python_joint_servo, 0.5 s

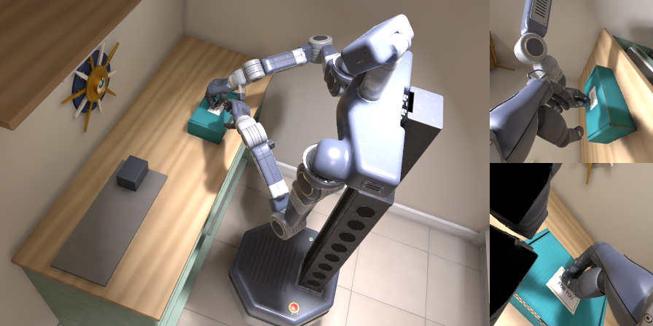R joints 63 71 -100 106 40 -55 42, 514 -218 91, 7 -6 -100, 97 22 5, 0, tips 12 44 122, 22 50 126, 4 53 125, -12 51 122, -28 53 110. L joints -42 11 7 115 20 -63 -58, 421 -105 169, 62 -23 -75, -5 94 -32, 40, tips 15 -19 124, 21 -74 125, 4 -74 126, -12 -74 122, -28 -76 109. Torso joints 583. Base. Camera 192 903 1234, 8 -62 -78, -94 -31 14
right.servo_j([1.091, 1.240, -1.750, 1.842, 0.701, -0.968, 0.726])
right.gripper.move(0.000)
right.move_thumb(0.012, 0.044, 0.122)
right.move_index(0.022, 0.050, 0.126)
right.move_middle(0.004, 0.053, 0.125)
right.move_ring(-0.012, 0.051, 0.122)
right.move_little(-0.028, 0.053, 0.110)
left.servo_j([-0.732, 0.189, 0.120, 2.013, 0.347, -1.101, -1.007])
left.gripper.move(0.040)
left.move_thumb(0.015, -0.019, 0.124)
left.move_index(0.021, -0.074, 0.125)
left.move_middle(0.004, -0.074, 0.126)
left.move_ring(-0.012, -0.074, 0.122)
left.move_little(-0.028, -0.076, 0.109)
torso.move(0.583)
base.move(0.000, 0.000, 0.000)

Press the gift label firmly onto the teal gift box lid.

right.servo_j([1.091, 1.215, -1.767, 1.824, 0.672, -0.951, 0.726])
right.move_thumb(0.013, 0.044, 0.122)
right.move_middle(0.004, 0.052, 0.124)
left.servo_j([-0.732, 0.191, 0.121, 2.010, 0.348, -1.101, -1.009])
left.move_thumb(0.015, -0.019, 0.125)
left.move_ring(-0.012, -0.075, 0.122)
left.move_little(-0.028, -0.077, 0.109)
